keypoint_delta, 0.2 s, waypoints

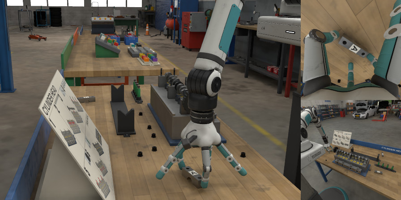R 137 443 883, 0 100 1, -12 -1 99, 100, tips 0 -58 147, 113 -36 129, 34 47 147, -34 47 147, -111 -36 131. Base. Camera 466, 0 26 96, 100 -1 0

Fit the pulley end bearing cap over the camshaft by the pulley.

R500500500498499515502499484t500511500i500500500m492489500r500500500l498500498
